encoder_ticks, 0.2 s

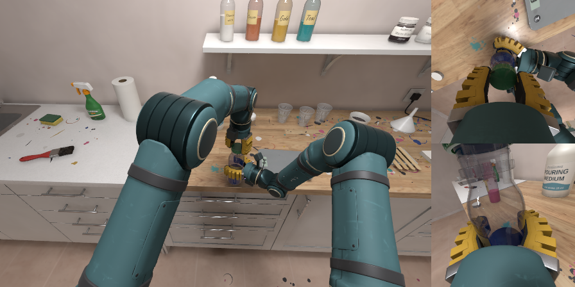R joints 4 58 -7 105 112 67 8, 627 -42 998, 55 83 -7, 83 -55 0, 51. L joints -38 56 -24 70 1 65 167, 616 -58 1103, 0 0 -100, -58 -82 0, 41. Torso joints 179. Camera 94 3 1583, 74 3 -67, 4 -100 0
2099,2708,1972,3237,3317,2815,2140,51,1612,2682,1776,2839,2065,2792,3946,41,179

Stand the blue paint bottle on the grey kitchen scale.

2099,2709,1972,3236,3316,2815,2141,41,1622,2684,1792,2843,2052,2783,3887,32,179
